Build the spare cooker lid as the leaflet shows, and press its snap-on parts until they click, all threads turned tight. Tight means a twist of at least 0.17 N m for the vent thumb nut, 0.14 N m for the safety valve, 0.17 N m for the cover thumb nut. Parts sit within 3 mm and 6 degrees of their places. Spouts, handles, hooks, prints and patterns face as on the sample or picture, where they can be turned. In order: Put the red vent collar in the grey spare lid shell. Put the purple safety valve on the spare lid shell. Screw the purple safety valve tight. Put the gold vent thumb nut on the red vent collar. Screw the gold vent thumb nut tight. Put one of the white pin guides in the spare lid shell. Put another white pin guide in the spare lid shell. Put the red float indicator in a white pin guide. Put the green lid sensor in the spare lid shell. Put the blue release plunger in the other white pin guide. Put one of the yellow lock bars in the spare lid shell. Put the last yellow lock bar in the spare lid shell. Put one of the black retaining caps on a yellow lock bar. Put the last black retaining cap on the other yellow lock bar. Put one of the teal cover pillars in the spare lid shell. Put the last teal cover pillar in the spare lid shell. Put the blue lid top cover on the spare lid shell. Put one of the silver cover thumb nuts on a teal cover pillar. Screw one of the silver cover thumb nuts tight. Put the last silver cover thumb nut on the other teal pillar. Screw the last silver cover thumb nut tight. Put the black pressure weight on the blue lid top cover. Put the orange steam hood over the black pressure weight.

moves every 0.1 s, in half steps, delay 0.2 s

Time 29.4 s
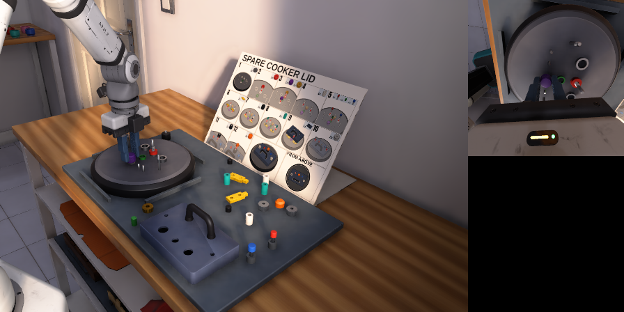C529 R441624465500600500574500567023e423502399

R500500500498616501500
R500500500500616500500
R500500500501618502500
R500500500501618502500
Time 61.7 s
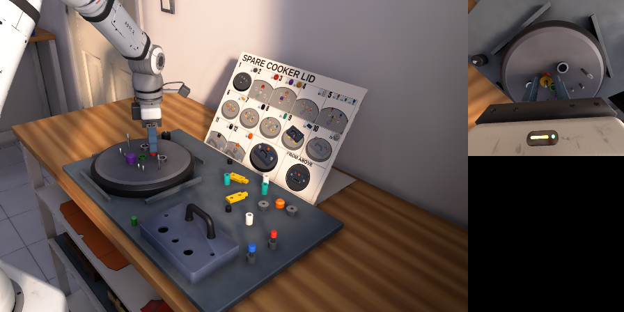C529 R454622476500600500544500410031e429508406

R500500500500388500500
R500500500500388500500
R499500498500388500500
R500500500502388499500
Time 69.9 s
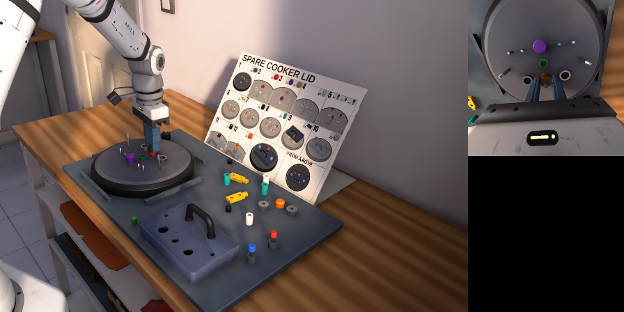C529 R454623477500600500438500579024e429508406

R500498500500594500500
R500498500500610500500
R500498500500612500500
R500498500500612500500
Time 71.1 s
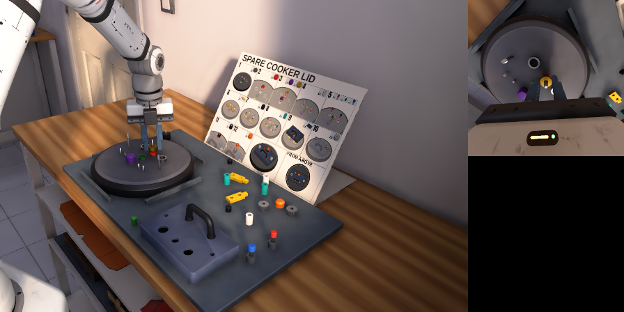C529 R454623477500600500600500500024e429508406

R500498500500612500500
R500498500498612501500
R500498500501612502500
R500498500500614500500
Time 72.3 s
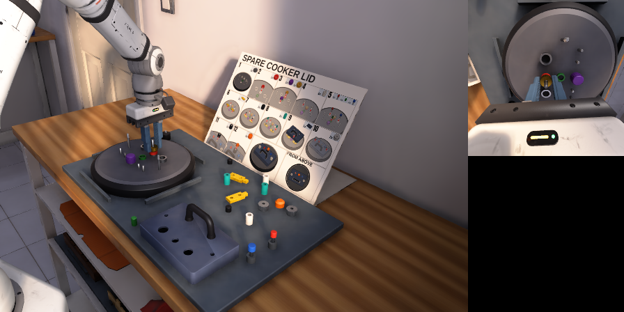C529 R454623477500600500418500443024e429508406

R500498500501606502510
R500498500498566501507
R500498500498522501500
hold
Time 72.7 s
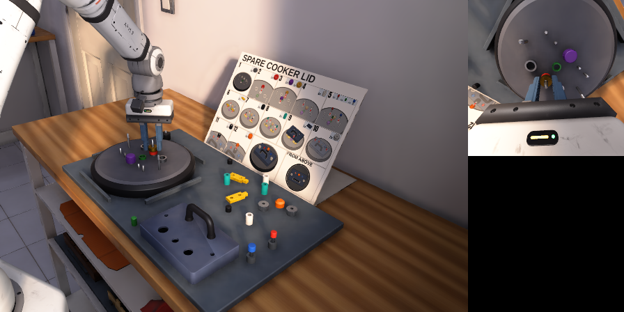C529 R454623477500600500400500510033e429508406

R499500498500492500500
R499500498500454500500
R500500500502412499500
R500500500503392500500
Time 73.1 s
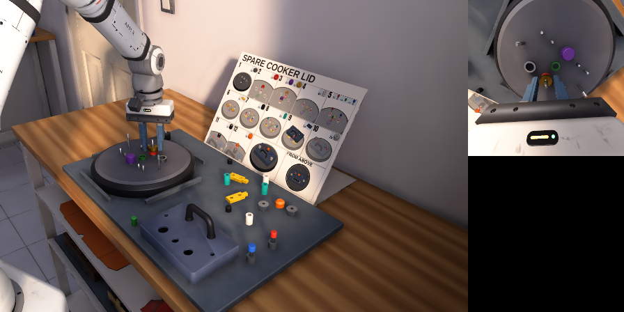C529 R453623477500600500400500496031e429508406

R499500498500388500500
R502500499500388500500
R500500500500388500500
R500500500500388500500
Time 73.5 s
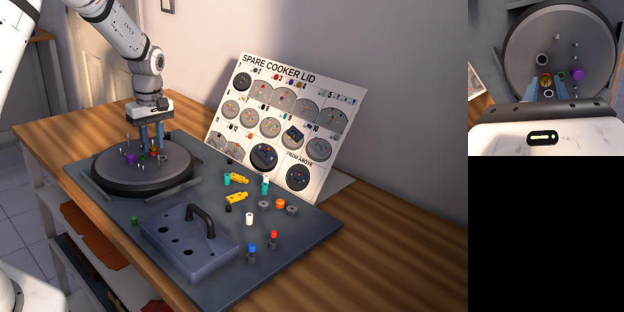C529 R454623476500600500435500424031e429508406

R500500500500388500500
R500498500500388500500
R500498500502388499500
R500500500502388499500
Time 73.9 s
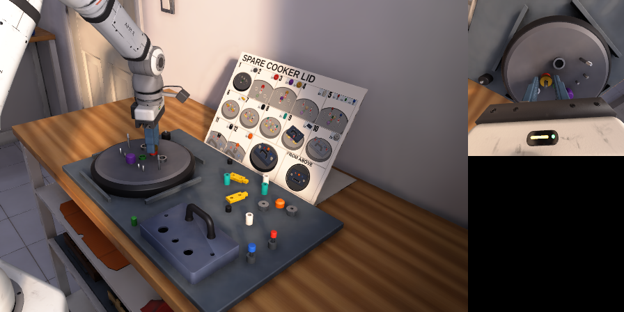C529 R454623477500600500514500401031e429508406

R499500498500388500500
R500500500500388500500
R500500500500388500500
R500500500500388500500
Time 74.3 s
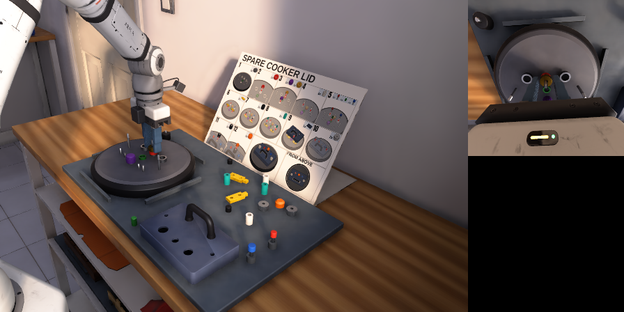C529 R454623477500600500583500444031e429508406

R500498500500388500500
R502498499502388499500
R500500500502388499500
R499500498500388500500
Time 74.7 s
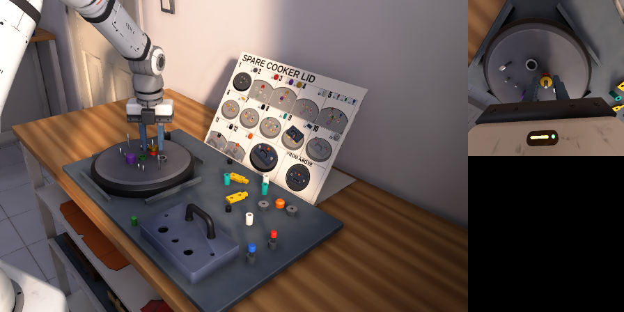C529 R454623477500600500597500525031e429508406

R499500498500388500500
R500500500502388499500
R500500500502388499500
R500498500500388500500
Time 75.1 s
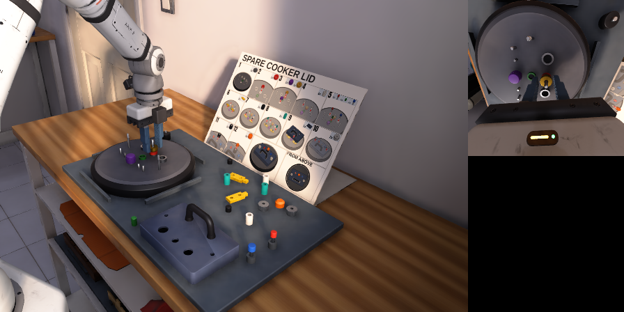C529 R454623476500600500545500589031e429508406

R500498500500388500500
R500500500502388499500
R500500500502396499469
R500500500500434500500
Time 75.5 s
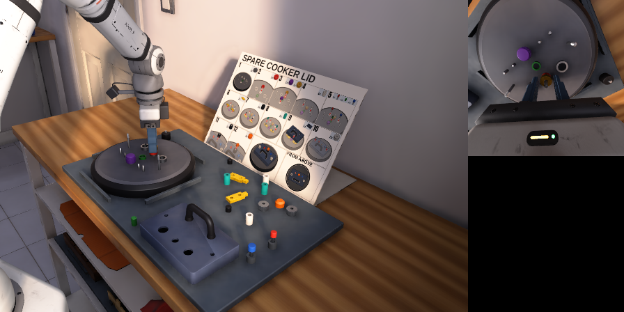C529 R454623477500600500463500593031e429508406

hold
hold
R500498500500500500500
hold
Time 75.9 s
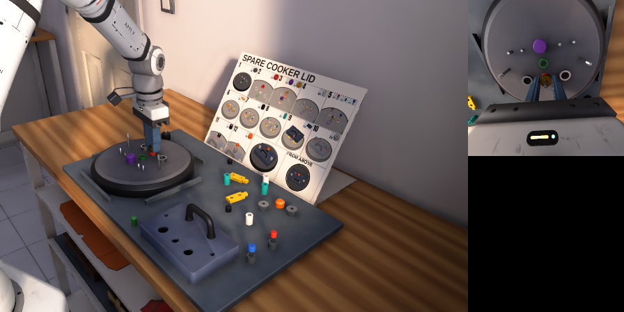C529 R454623477500600500438500578023e429508406

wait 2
R500500500500548500500
R500500500500594500500
R500500500500610500500
R500500500500612500500
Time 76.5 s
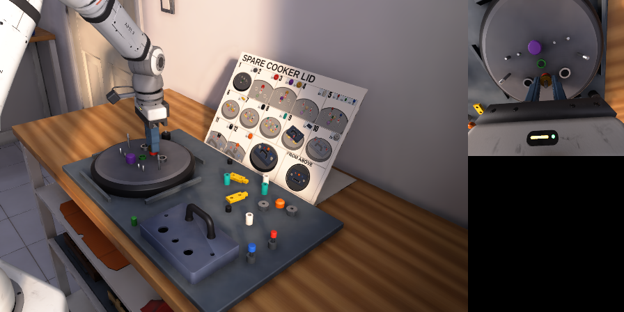C529 R454623477500600500468500595023e429508406

R500500500500612500500
R500500500500612500500
R500500500498612501500
R500500500498612501500
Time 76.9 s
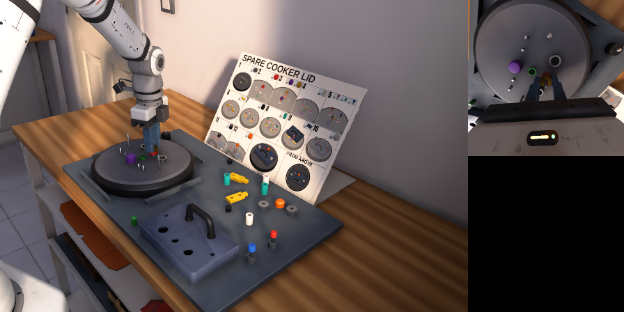C529 R454623477500600500550500587023e429508406

R500500500498612501500
R500500500498612501500
R500500500498612501500
R500500500500612503500
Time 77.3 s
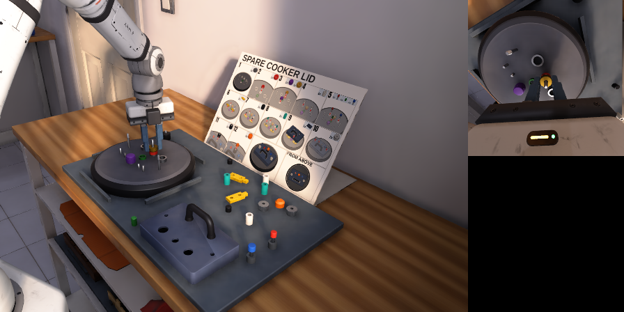C529 R454623477501600500598500521023e429508406

R500500500501612502500
R500500500500612500500
R500500500500612500500
R500500500501612502500
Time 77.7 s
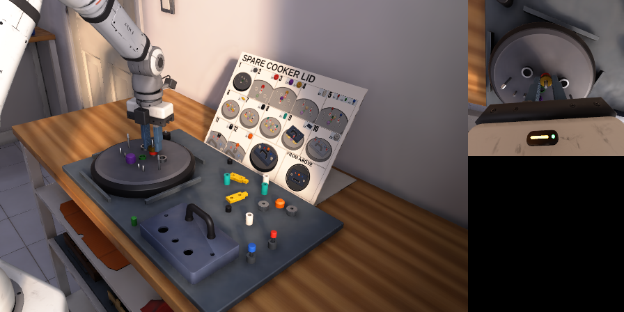C529 R454623477500600500581500441023e429508406

R500500500501612502500
R500498500500614503500
R500498500500614503500
R500500500500612500500
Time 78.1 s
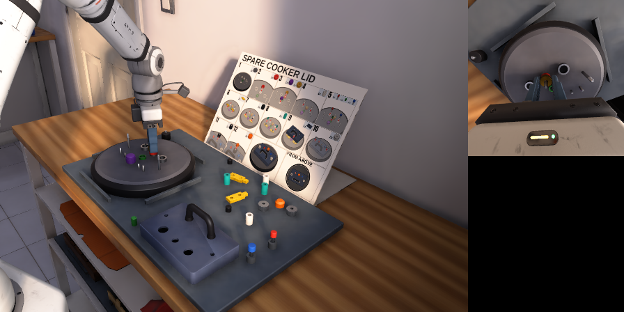C529 R454623477500600500509500400023e429508406

R500500500500612500500
R500500500500612500500
R500500500500612500500
R500500500498612501500
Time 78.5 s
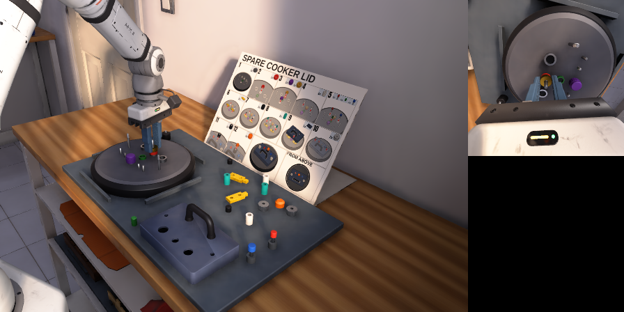C529 R454623477500600500431500427023e429508406

R500500500498612501500
R500500500498604501510
R500500500500564500508
R500498500500524500500
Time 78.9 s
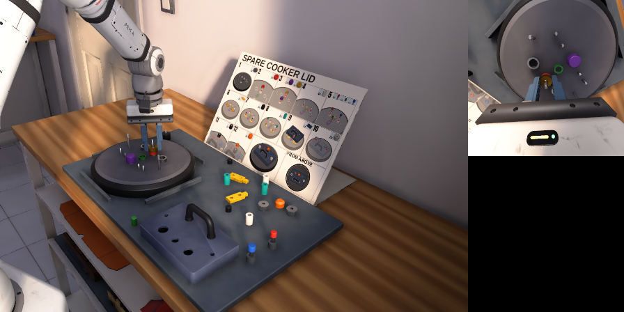C529 R454623477500600500400500501023e429508406

hold
R499500498498492501500
R499500498500452500500
R500500500500410500500
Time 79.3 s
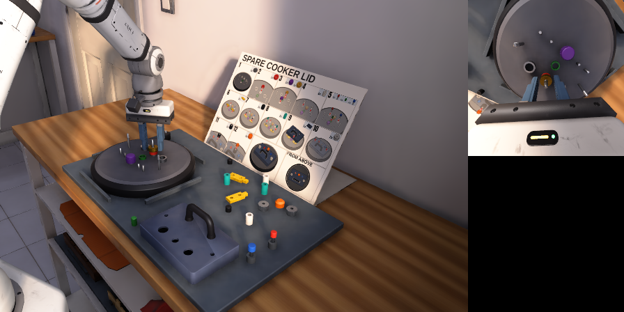C529 R453623477500600500400500509031e429508406

R500500500500392500500
R500500500500388500500
R502500499500388500500
R502498499500388500500
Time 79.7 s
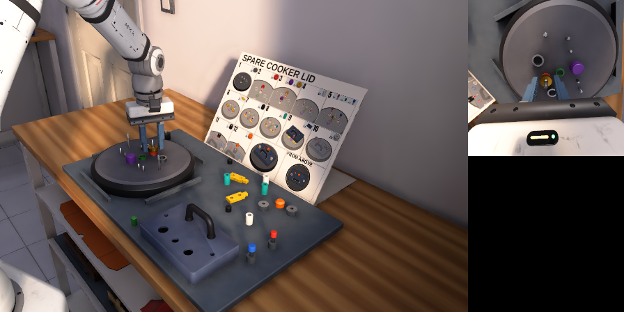C529 R454623477500600500421500439031e429508406

R500500500501388502500
R500500500501388502500
R499500498502388499500
R499498498502388499500
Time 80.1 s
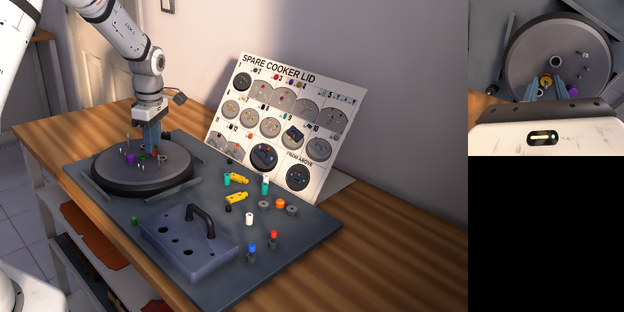C529 R454623477500600500493500400031e430508406

R500498500500388500500
R501500502500388500500
R500500500500388500500
R499500498502388499500
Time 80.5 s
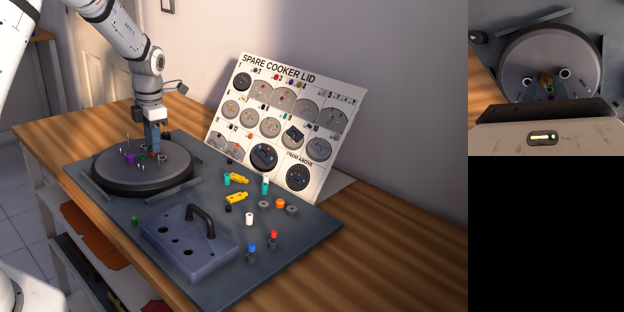C529 R454623477500600500570500428031e429508406

R500500500502388499500
R500500500500388500500
R500500500500388500500
R500500500502388499500
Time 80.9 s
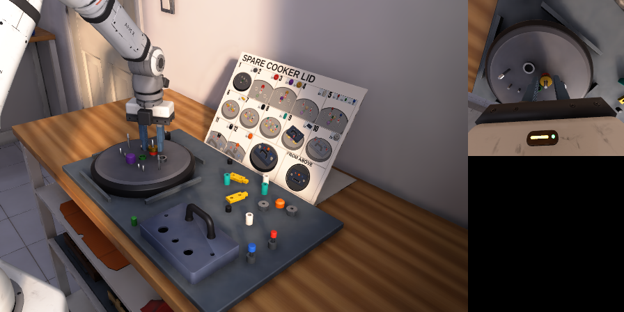C529 R454623477500600500600500505031e429508406

R499498498502388499500
R499498498500388500500
R500500500500388500500
R501500502502388499500
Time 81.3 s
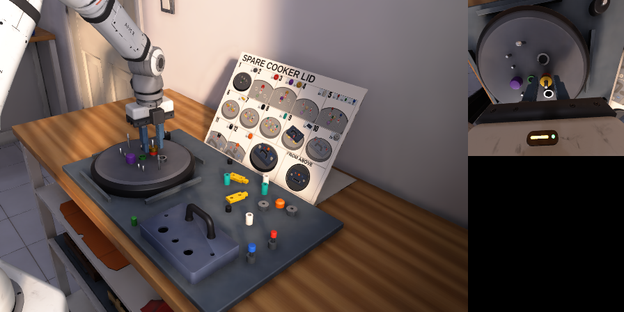C529 R453623476500600500563500578031e429508406

R500500500502388499500
R499498498502388499500
R500500500500388500500
R500500500500396500469
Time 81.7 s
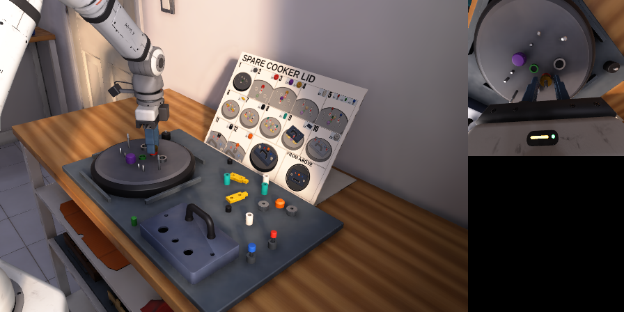C529 R453623476500600500484500599031e429508406

R500500500500434500500
hold
hold
hold
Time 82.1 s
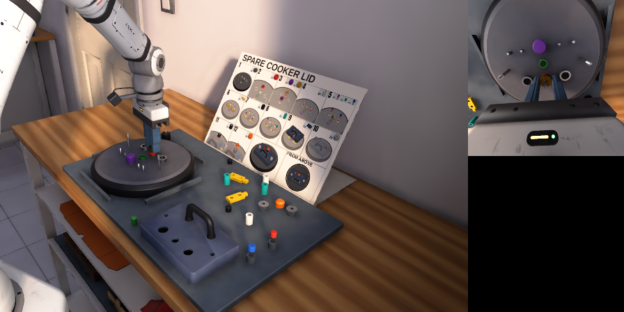C529 R454623477500600500438500578024e429508406

hold
R500498500500546500500
R500498500500594500500
R500498500500610500500
R500498500500610500500
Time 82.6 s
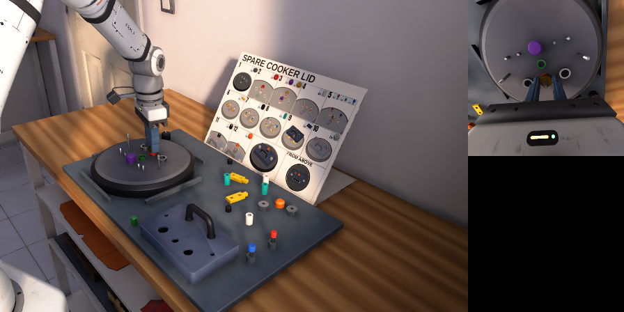C529 R454624477500600500468500595024e429508406

R500498500500612500500
R500498500498612501500
R500498500498612501500
R500498500498612501500
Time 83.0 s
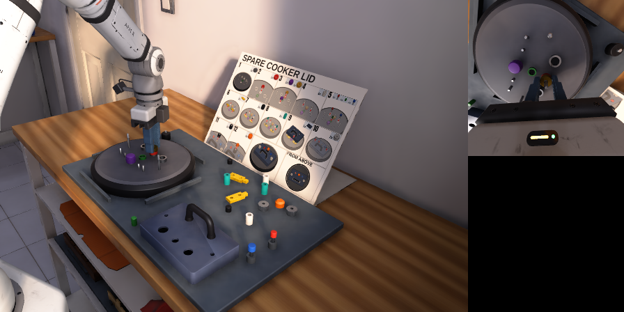C529 R454624477500600500549500587024e429508406

R500498500498612501500
R500498500498612501500
R500498500498612501500
R499498498498612501500
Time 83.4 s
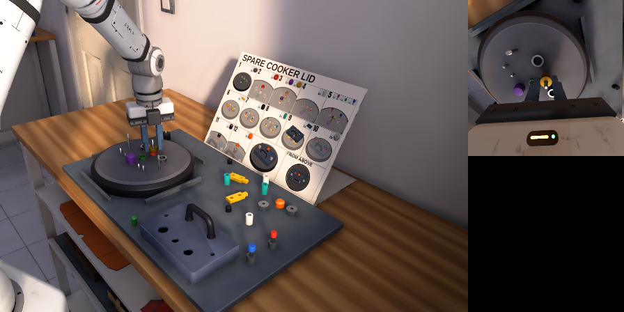C529 R454624477500600500598499521024e429508406

R499498498500612503500
R499498498500612503500
R499498498500612503500
R499500498501612502500
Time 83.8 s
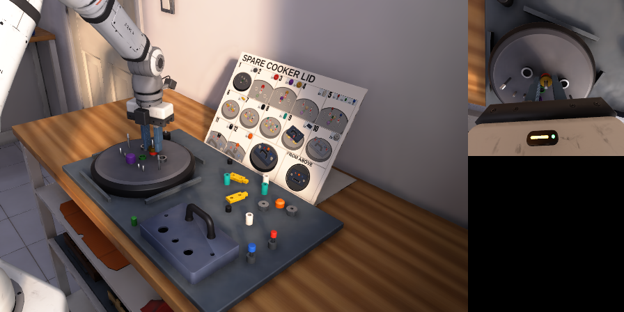C529 R454624477500600500581500441024e429508406

R499498498500612500500
R500498500500612500500
R500498500500612503500
R500498500500612503500
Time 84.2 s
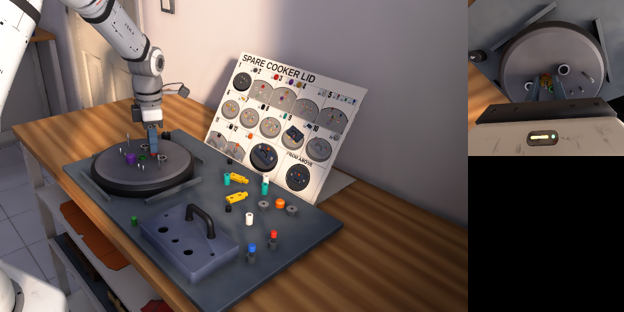C529 R454624477501600500510500400024e429508406

R500498500500612500500
R500498500499612498500
R500500500500612500500
R500500500500606500500
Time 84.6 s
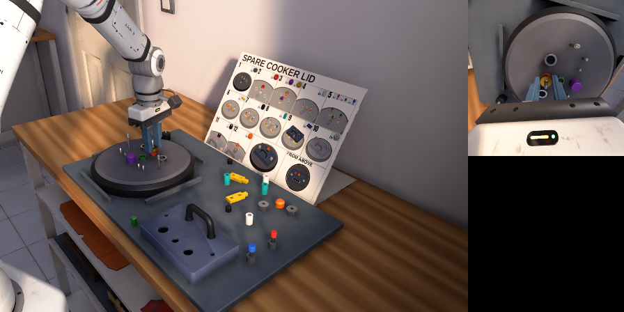C529 R454624477500600500433500426024e429508406

R500500500500568500500
R500500500500526500500
hold
hold
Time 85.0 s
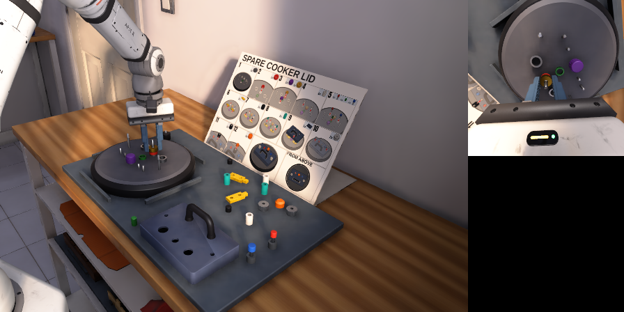C529 R454624477500600500406500467024e429508406

R499500498500516500500
R499500498500530500500
R500500500500524500500
hold
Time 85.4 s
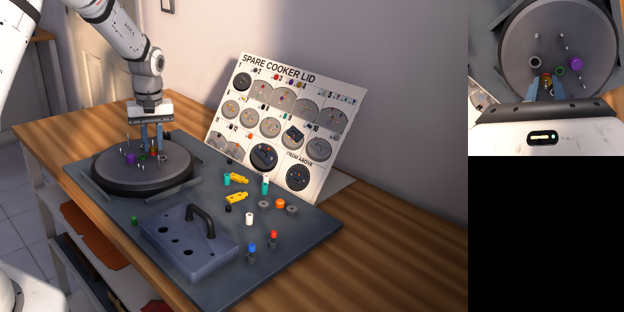C529 R454624477500600500403500477024e429508406

hold
R500500500500502500510
R500500500500502500509
hold
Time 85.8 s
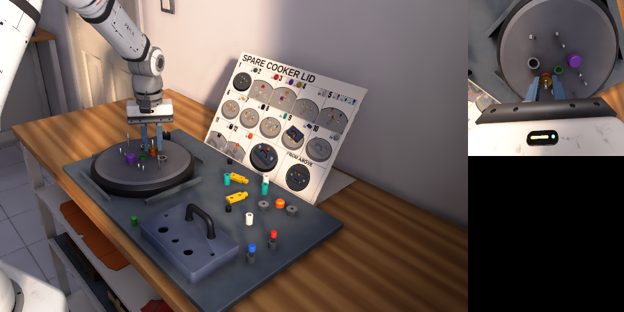C529 R454624477500600500402500481024e429508406

hold
hold
hold
R499486498
R500472497
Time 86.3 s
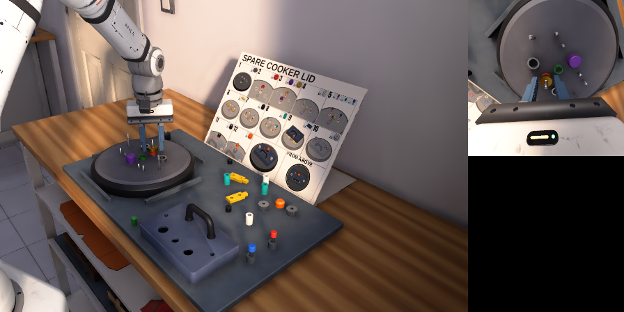C529 R454624477500600500402500481033e429508406

R504458495
R512454489500500500497
R533466470
R556484448
